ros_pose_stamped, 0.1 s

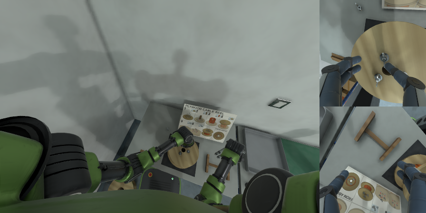R 352 -422 188, 0 0 -100, -56 83 0, 112, tips 0 -65 145, 12 64 147, -12 64 147. L 359 -109 150, 2 28 -96, -5 -96 -28, 53, tips 0 36 145, 12 -34 146, -12 -34 146. Base. Camera 103 9 1033, 55 9 -83, 15 -99 0
right_pose: {position: {x: 0.3523, y: -0.4221, z: 0.1877}, orientation: {x: 0.292, y: -0.956, z: -0.002, w: 0.001}}
right_gripper: {position: 0.1117}
right_thumb: {thumb_x: 0.0000, thumb_y: -0.0650, thumb_z: 0.1455}
right_index: {index_x: 0.0115, index_y: 0.0638, index_z: 0.1468}
right_middle: {middle_x: -0.0115, middle_y: 0.0638, middle_z: 0.1469}
left_pose: {position: {x: 0.3590, y: -0.1092, z: 0.1500}, orientation: {x: -0.990, y: 0.028, z: -0.005, w: 0.139}}
left_gripper: {position: 0.0529}
left_thumb: {thumb_x: 0.0000, thumb_y: 0.0362, thumb_z: 0.1455}
left_index: {index_x: 0.0115, index_y: -0.0336, index_z: 0.1463}
left_middle: {middle_x: -0.0115, middle_y: -0.0339, middle_z: 0.1463}
base: {forward: 0.0000, left: 0.0000, turn_left: 0.000}

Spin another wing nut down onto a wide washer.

right_pose: {position: {x: 0.3521, y: -0.4217, z: 0.1878}, orientation: {x: 0.292, y: -0.956, z: -0.002, w: 0.001}}
right_gripper: {position: 0.1122}
right_thumb: {thumb_x: 0.0000, thumb_y: -0.0648, thumb_z: 0.1459}
right_index: {index_x: 0.0115, index_y: 0.0639, index_z: 0.1467}
right_middle: {middle_x: -0.0115, middle_y: 0.0639, middle_z: 0.1469}
left_pose: {position: {x: 0.3551, y: -0.0927, z: 0.1495}, orientation: {x: -0.990, y: 0.030, z: -0.004, w: 0.140}}
left_gripper: {position: 0.0513}
left_thumb: {thumb_x: 0.0000, thumb_y: 0.0347, thumb_z: 0.1455}
left_index: {index_x: 0.0115, index_y: -0.0337, index_z: 0.1463}
left_middle: {middle_x: -0.0115, middle_y: -0.0334, middle_z: 0.1462}
base: {forward: 0.0001, left: 0.0001, turn_left: 0.000}
